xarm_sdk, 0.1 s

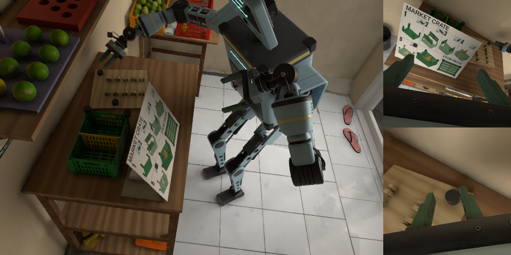R 626 -542 78, 80 24 -54, 28 -96 0, 43. L 365 209 444, 66 -45 -61, -42 -88 20, 110. Base. Camera 847 789 1145, -34 -54 -77, -90 43 10
right.set_servo_cartesian([626.1, -541.9, 78.1, 179.5, -57.0, 16.9])
right.set_gripper_position(331)
left.set_servo_cartesian([365.4, 208.7, 443.7, 161.4, -50.2, -10.8])
left.set_gripper_position(850)
base.move(0.0, 0.0, 0.0)

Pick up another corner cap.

right.set_servo_cartesian([625.8, -547.3, 77.3, 179.6, -56.8, 15.9])
left.set_servo_cartesian([365.5, 208.9, 443.6, 161.4, -50.2, -10.8])
